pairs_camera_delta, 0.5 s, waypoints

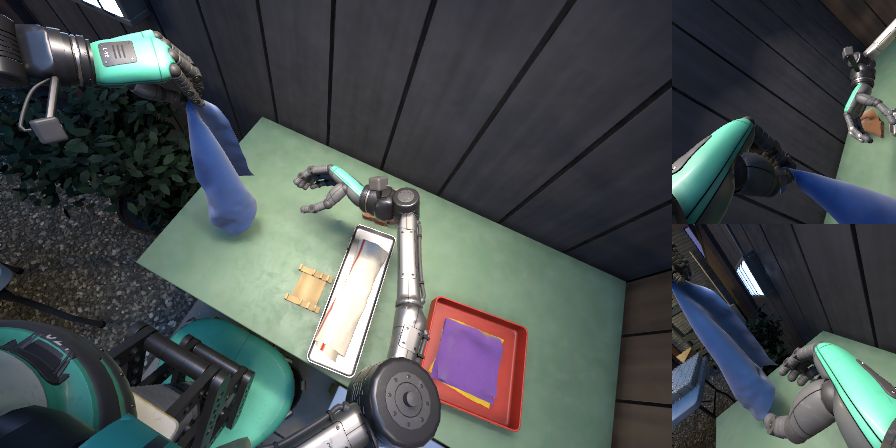R -71 -63 659, -91 33 26, -22 -90 38, 52, tips 15 13 124, 21 80 125, 4 80 125, -12 80 122, -27 83 109. L -232 -206 502, 27 6 96, -90 36 23, 0, tips 14 -41 124, 21 -49 125, 4 -47 126, -13 -47 122, -28 -49 109. Base. Camera 1560, 5 -43 -90

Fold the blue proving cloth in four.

R: position x=-18 y=+0 z=+32 rotation rx=-3.5 ry=-5.4 rz=+3.7 grip=-1 thumb thumb_x=+0 thumb_y=+0 thumb_z=+1 index index_x=+0 index_y=+0 index_z=+0 middle middle_x=+0 middle_y=+0 middle_z=+0 ring ring_x=+0 ring_y=+0 ring_z=+0 little little_x=+0 little_y=+0 little_z=+0 | L: position x=-1 y=-2 z=-2 rotation rx=+8.0 ry=+0.3 rz=+3.3 thumb thumb_x=+4 thumb_y=-22 thumb_z=-9 index index_x=-1 index_y=+12 index_z=-5 middle middle_x=+1 middle_y=+7 middle_z=-3 ring ring_x=+0 ring_y=-1 ring_z=+0 little little_x=+0 little_y=+0 little_z=+0 | base forward=+0 left=+0 turn_left=+0.0
